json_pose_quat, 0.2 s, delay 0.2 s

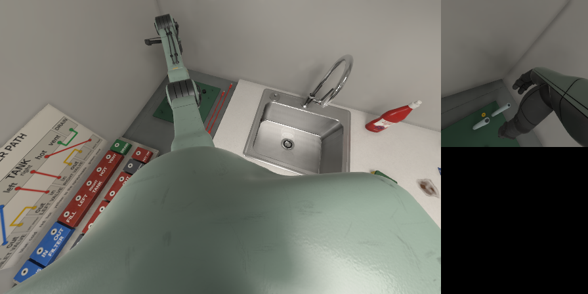R 927 -44 1069, 0 0 -100, 98 -18 0, 95, tips 20 -3 149, 31 113 151, 8 110 150, -14 48 80. Base. Camera 86 -20 1641, 38 -14 -91, -34 -94 0
{"arm": {"position": [0.927, -0.044, 1.069], "rotation": [0.001, 0.768, 0.641, 0.002], "gripper": 0.095, "thumb": [0.020, -0.003, 0.149], "index": [0.031, 0.113, 0.151], "middle": [0.008, 0.110, 0.150], "ring": [-0.014, 0.048, 0.080]}, "base": [0.000, 0.000, 0.000]}

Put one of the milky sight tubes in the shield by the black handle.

{"arm": {"position": [0.927, -0.044, 1.065], "rotation": [0.000, 0.768, 0.641, 0.001], "gripper": 0.064, "thumb": [0.019, 0.015, 0.149], "index": [0.030, 0.099, 0.150], "middle": [0.008, 0.092, 0.150], "ring": [-0.013, 0.048, 0.079]}}
